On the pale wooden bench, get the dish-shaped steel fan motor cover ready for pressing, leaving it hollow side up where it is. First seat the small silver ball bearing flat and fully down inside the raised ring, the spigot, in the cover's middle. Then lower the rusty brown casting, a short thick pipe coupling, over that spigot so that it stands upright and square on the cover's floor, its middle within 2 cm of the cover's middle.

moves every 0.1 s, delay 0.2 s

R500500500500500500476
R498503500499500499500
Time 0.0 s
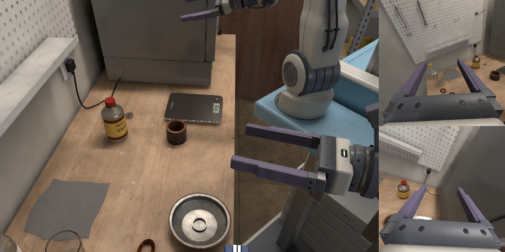C542 R496594488408529526516469594080e568520425 L519583331407507537537517591080e616520329

R495509499498500498500
R487520498496499496500
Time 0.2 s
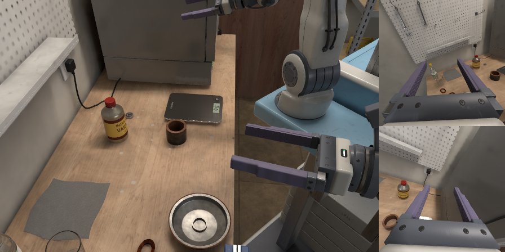C542 R496594488408529526516469594056e568520425 L519583331407507537537517591080e616520329

R479533496494499495500
R472544495492499493500
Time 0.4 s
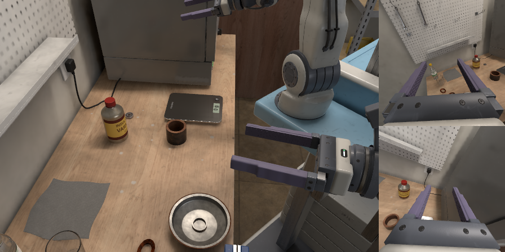C542 R494596487408532525515471594056e567520426 L519583331407507537537517591080e616520329

R468551494490499492500
R465554493490499492500
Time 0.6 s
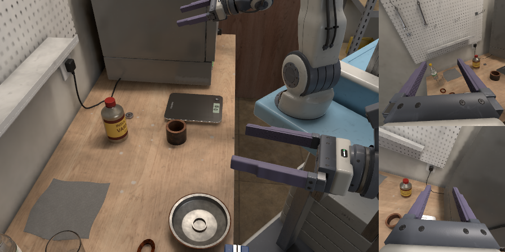C542 R490604487409536523514475596056e564522431 L519583331407507537537517591080e616520329

R464556493489500493500
R463556493490501493500
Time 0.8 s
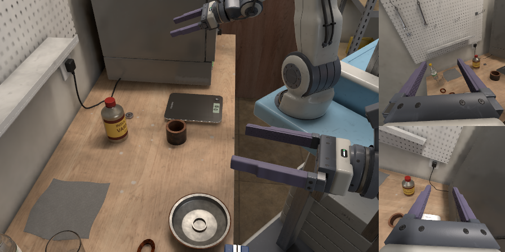C542 R484613485411542519512480597056e559525437 L519583331407507537537517591080e616520329

R464556493491501493500
R464556492492502493500
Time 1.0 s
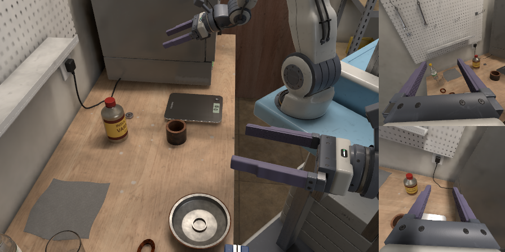C542 R477623484413546517512486598056e552529443 L519583331407507537537517591080e616520329

R464556493493502494500
R464556492494503494500
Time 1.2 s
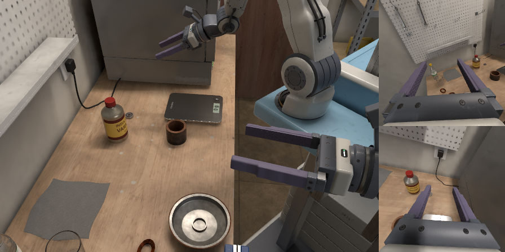C542 R471632483415551515512490599056e544534448 L519583331407507537537517591080e616520329

R464555493494503494500
R464555493495503494500
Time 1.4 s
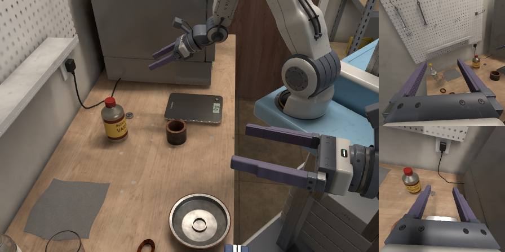C542 R464642482417554514513494599056e536540451 L519583331407507537537517591080e616520329

R465556493496504494500
R466556494497504494500
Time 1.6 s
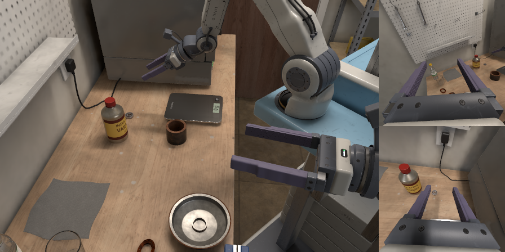C542 R458652481420558514514497599056e529547453 L519583331407507537537517591080e616520329

R468555494497505494500
R472550496498505495500
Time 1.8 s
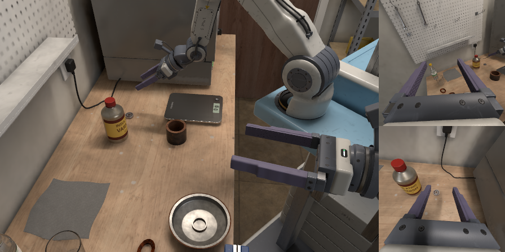C542 R453659480421560514516498599056e525550454 L519583331407507537537517591080e616520329

R477544497498505495500
R484534498499504497500
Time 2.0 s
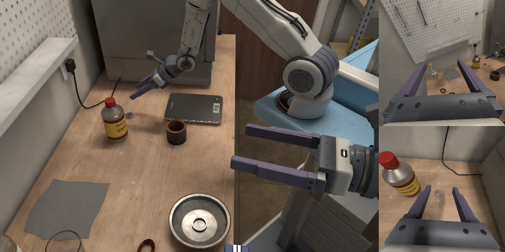C542 R447671479425564515520500598056e515562453 L519583331407507537537517591080e616520329

R490523499499503498500
R495514500
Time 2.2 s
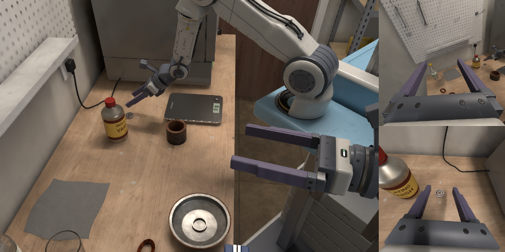C542 R444677478426566516521500598056e513565453 L518583331407507537537517591080e616520329

R498506500500501499500
hold
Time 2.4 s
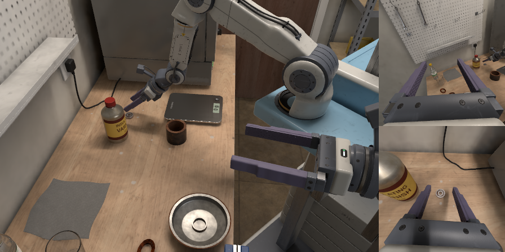C542 R442680478427566517523500597056e510569453 L518583331407507537537517591080e616520329

hold
hold
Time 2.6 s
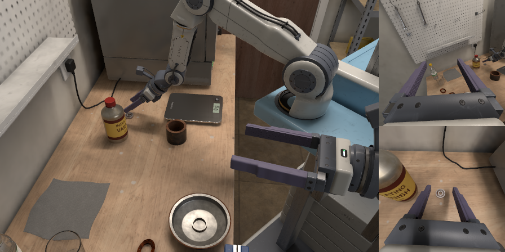C542 R442681478428567518524500597056e509570453 L518583331407507537537517591080e616520329

R498505500
R495511500
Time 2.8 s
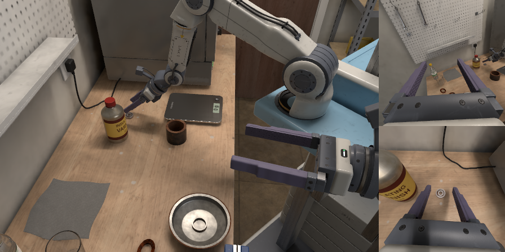C542 R442681478428567518524500597056e509570452 L519583331407507537537517591080e616520329

R494520500
R494525501
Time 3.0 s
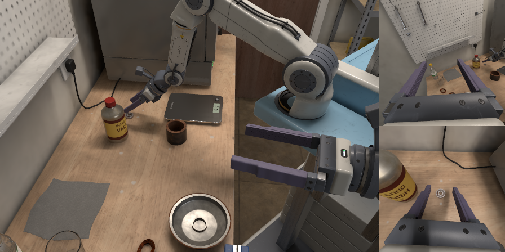C542 R441683478428567518524500597056e509572453 L519583331407507537537517591080e616520329

R497524500
R498518500
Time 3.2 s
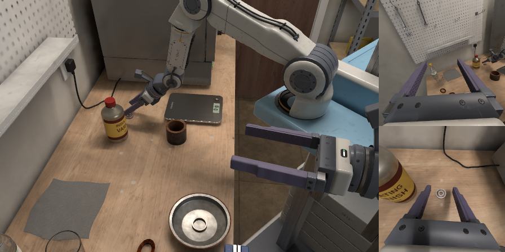C542 R440687478428567518524500597056e507575453 L519583331407507537537517591080e616520329

hold
hold
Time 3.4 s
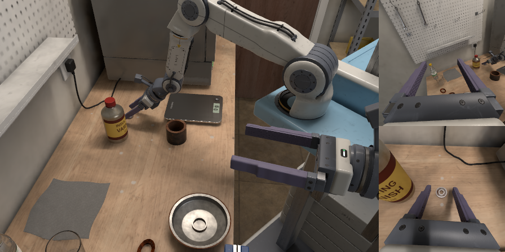C542 R440691478428567518524500597056e506579453 L518583331407507537537517591080e616520329

hold
hold
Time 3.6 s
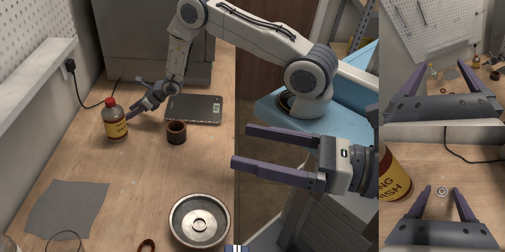C542 R440692478428567518524500597056e506580454 L519583331407507537537517591080e616520329

R500500501500500500460
R500500501500500500460
R500500500500500500460
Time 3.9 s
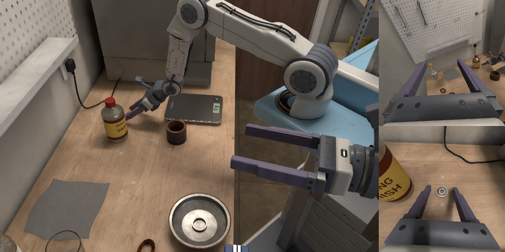C542 R440692478428567518524500597056e506580454 L518583331407507537537517591080e616520329

R501500500500500500469
hold
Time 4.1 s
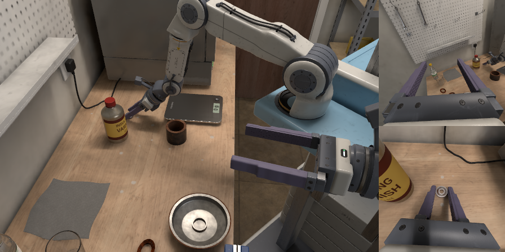C542 R440692478428567518524500597030e506580454 L519583331407507537537517591080e616520329

hold
R501497499
R503492497
R509485490500499500500
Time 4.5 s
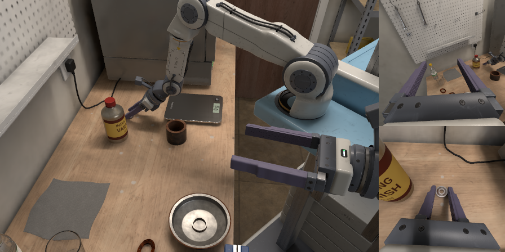C542 R440692478428567518524500597030e506580454 L519583331407507537537517591080e616520329

R518479481500496499500
R528477469501492499500
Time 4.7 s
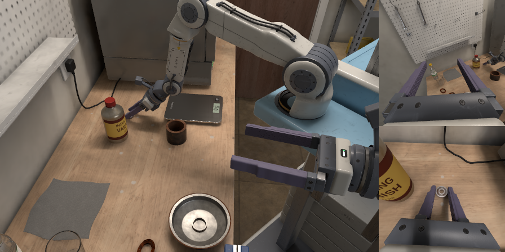C542 R440690478428567518524500597030e507577453 L518583331407507537537517591080e616520329

R534477459501487498500
R537480451501482497500
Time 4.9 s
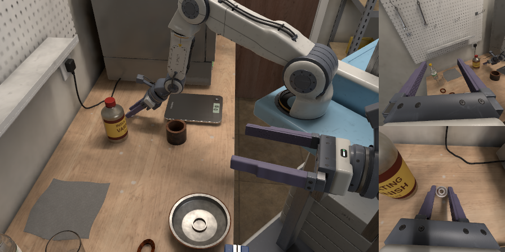C542 R444686474428567516521500598030e508572452 L518583331407507537537517591080e616520329

R536482448501479497500
R535485447502478497500
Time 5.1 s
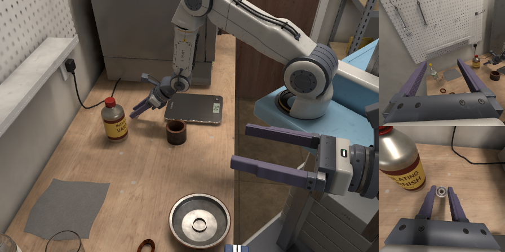C542 R450683467427568511514498599030e510566451 L518583331407507537537517591080e616520329

R532487447502477497500
R529488447502477497500
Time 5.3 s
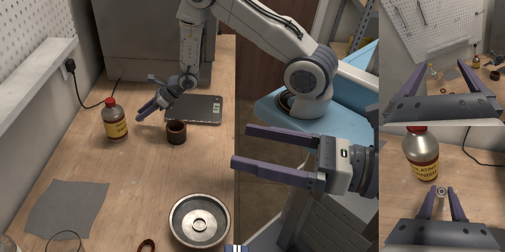C542 R456680458428569503501497600030e512562450 L518583331407507537537517591080e616520329

R527489448502477496500
R525490449502477496500
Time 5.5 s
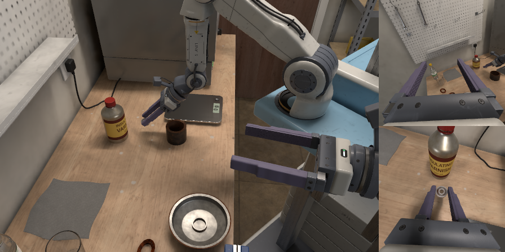C542 R462677449429571494488496599030e513558448 L518583331407507537537517591080e616520329

R523491450502477496500
R522492450501477496500
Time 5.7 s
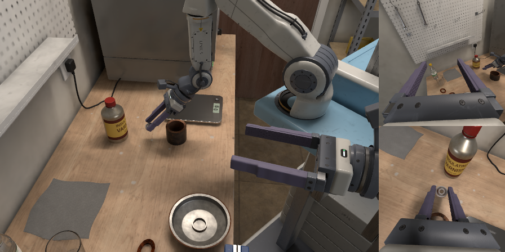C542 R466675440432572486475495597030e514555445 L518583331407507537537517591080e616520329

R521493450501477497500
R521494450502477497500
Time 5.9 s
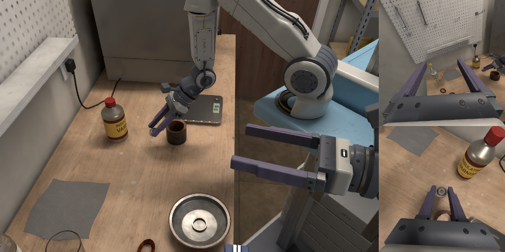C542 R470674431437574478461494592030e514553442 L518583331407507537537517591080e616520329

R521495450502477497500
R521496450502478496500
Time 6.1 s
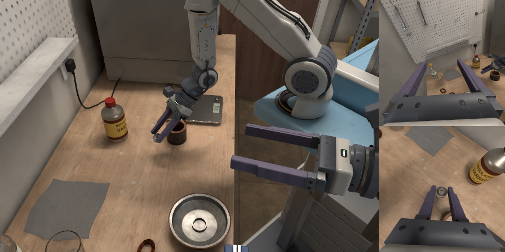C542 R474673422442575470449494586030e514551439 L519583331407507537537517591080e616520329

R521497450502478496500
R521498450502478496500
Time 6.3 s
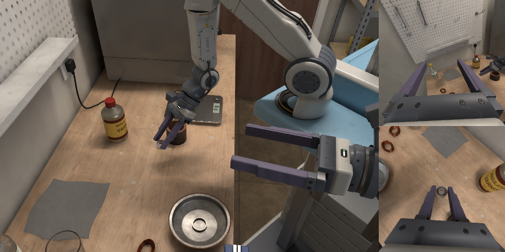C542 R477672414447577464438494578030e514549434 L519583331407507537537517591080e616520329

R522500448502477497500
R524502447502477497500
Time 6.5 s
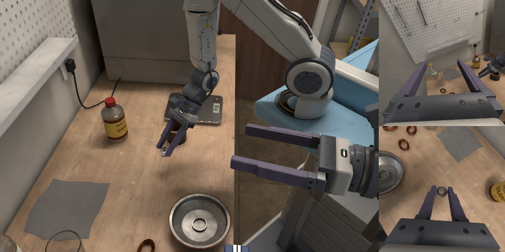C542 R481671405454579459428495569030e513547429 L518583331407507537537517591080e616520329

R526504446501477497500
R528506445501478496500
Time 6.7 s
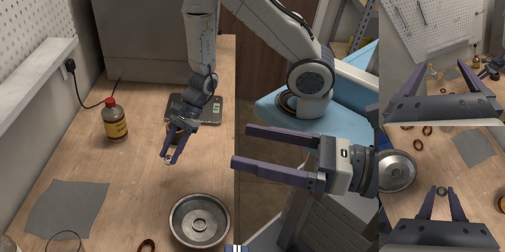C542 R485671396462580454419495559030e512547423 L519583331407507537537517591080e616520329

R531510444502479496500
R532514444502480497500
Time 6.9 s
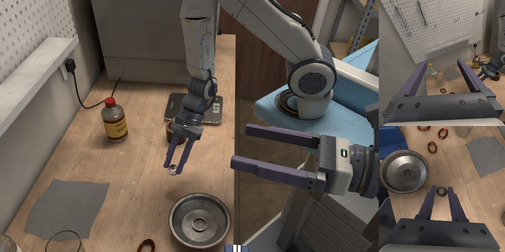C542 R489672387470581450412496547030e511547416 L519583331407507537537517591080e616520329

R532519447502482497500
R529522455501487498500
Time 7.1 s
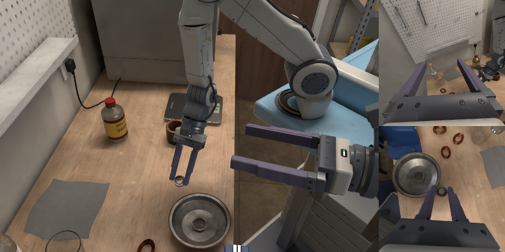C542 R494674377479583448406498535030e509548408 L518583331407507537537517591080e616520329

R524524465500492499500
R517523477
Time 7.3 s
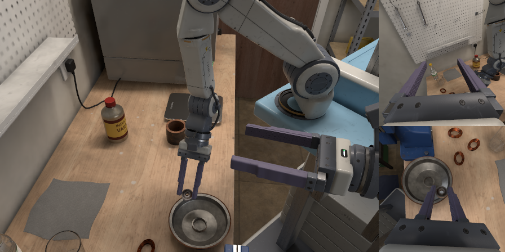C542 R500677368486584447403499525030e507552399 L519583331407507537537517591080e616520329

R509520488
R504513495
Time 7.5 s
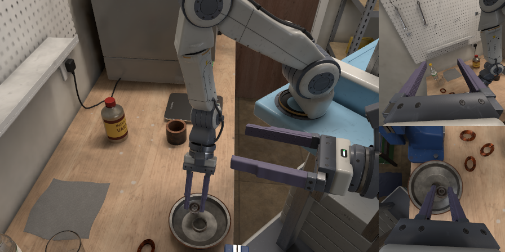C542 R504682362488584447402500521030e505556393 L519583331407507537537517591080e616520329

R501507498
hold
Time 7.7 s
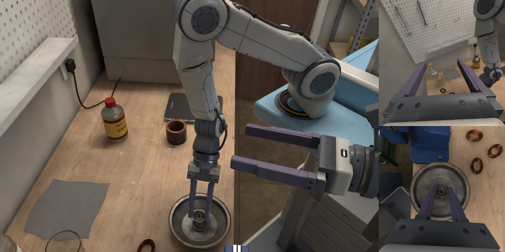C542 R506685360488584446402500521030e504560392 L518583331407507537537517591080e616520329

R500500500
hold
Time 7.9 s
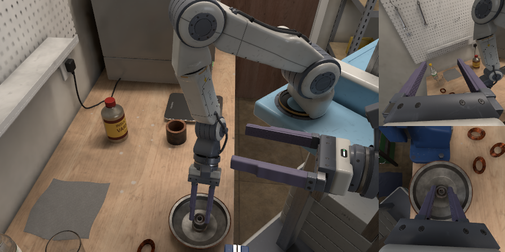C542 R506686359488584446402500521030e503560391 L519583331407507537537517591080e616520329

hold
hold
R500500500
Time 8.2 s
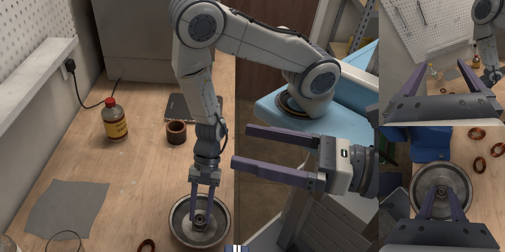C542 R506686360488584446402500521030e503560391 L519583331407507537537517591080e616520329

R500502499501500500500
R500504499
R500505499
R500505499
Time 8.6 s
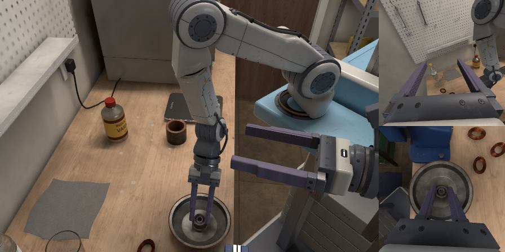C542 R506687359488584447402499521030e503561390 L519583331407507537537517591080e616520329

R500504498
R499503496
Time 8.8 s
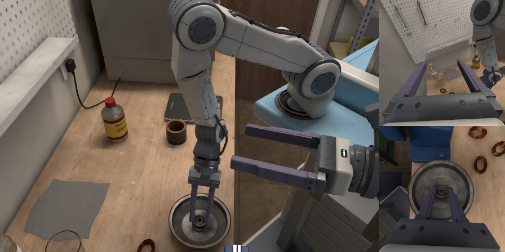C542 R506688359488584447402499521030e503562390 L518583331407507537537517591080e616520329

R499502497494500501500
R499502499488500503500
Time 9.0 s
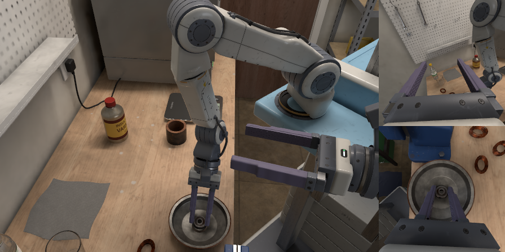C542 R506688359488584447402500521030e503562389 L518583331407507537537517591080e616520329

R500502501483500504500
R500502501483501504500
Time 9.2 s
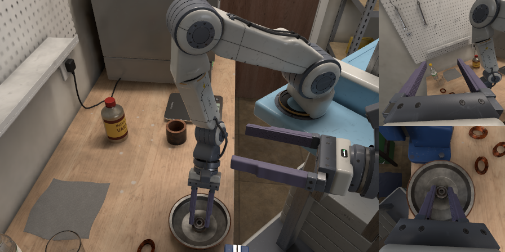C542 R506689358488581443402500520030e500565392 L519583331407507537537517591080e616520329

R500501501487501503500
hold
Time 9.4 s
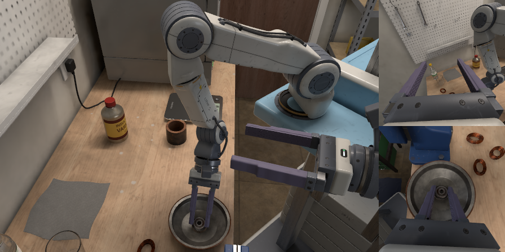C542 R506689358485574434402499521030e497571397 L519583331407507537537517591080e616520329

hold
hold
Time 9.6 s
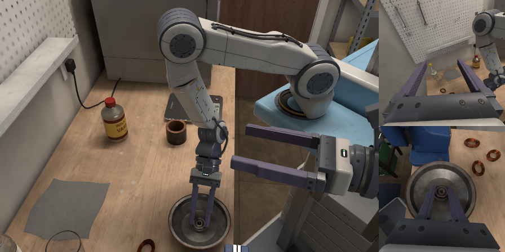C542 R506689359484570430402499521030e495574401 L518583331407507537537517591080e616520329

R500500500500500500540
R500500500500500500540
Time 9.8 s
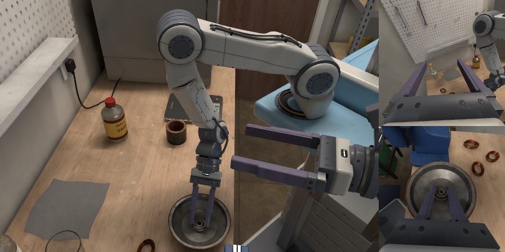C542 R506689359484570430402499521030e495575401 L519583331407507537537517591080e616520329

R501500500500500500538
hold
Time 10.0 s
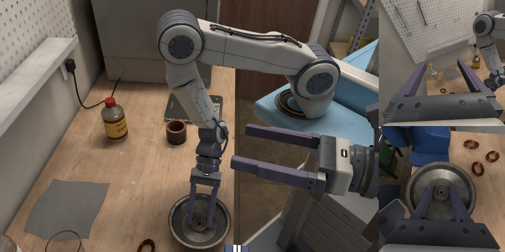C542 R506689359484570430402499521070e495575401 L519583331407507537537517591080e616520329

hold
hold
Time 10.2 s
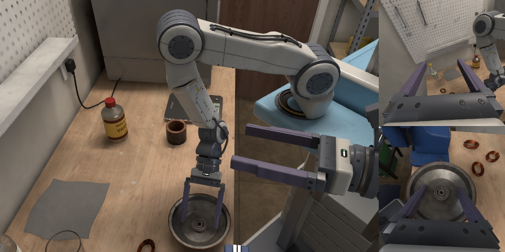C542 R506689359484570430402499521080e495575401 L518583331407507537537517591080e616520329

R500499500
R499493501
R498486503
